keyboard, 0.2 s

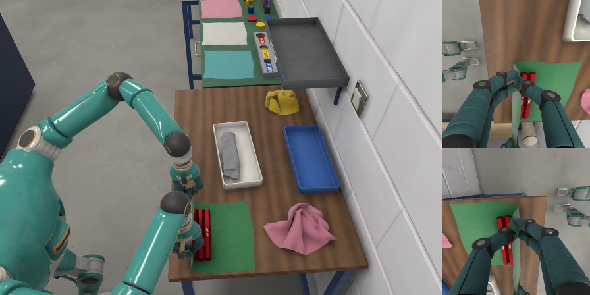R -100 950 468, 7 100 0, -99 7 -7, 0, tips 0 -6 146, 12 4 147, -12 6 148. L -112 949 670, 7 100 0, 100 -7 5, 0, tips 0 6 146, 12 -6 148, -12 -4 147. Base. Camera 1045, -1 74 68, 100 1 0

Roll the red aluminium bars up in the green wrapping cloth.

R> r7 j1 L> a2 r6 j1
